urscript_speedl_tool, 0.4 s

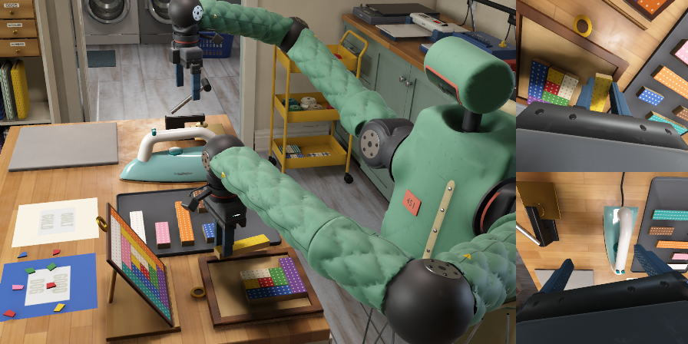R -174 534 1519, 0 100 0, 46 0 -89, 110. L -51 704 1024, -1 100 0, -47 0 89, 28. Camera 1669, 1 46 89, 100 -3 0

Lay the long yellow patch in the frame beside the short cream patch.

speedl(in_tool([0.000, -0.001, 0.000, 0.00, 0.00, 0.00]), a=5) # right
rq_move(0) # right
speedl(in_tool([-0.011, -0.049, 0.016, 0.00, -0.01, 0.54]), a=5) # left
rq_move(208) # left
